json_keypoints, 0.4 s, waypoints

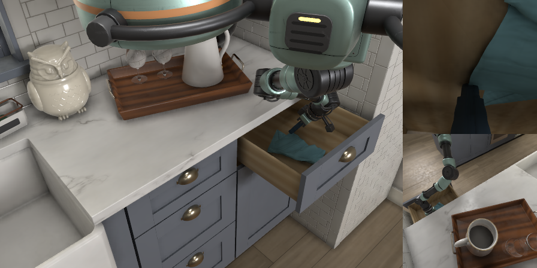R 502 107 742, 21 48 -85, -92 40 0, 0. Camera -714 -56 1695, 71 33 -63, 39 -92 -4
{"arm": {"points": [476.8, 50.0, 844.1, 510.7, 103.3, 741.6, 492.3, 111.3, 741.7]}}

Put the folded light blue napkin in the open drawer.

{"arm": {"points": [475.0, 61.8, 834.6, 510.2, 126.4, 739.2, 491.6, 133.6, 739.3]}}
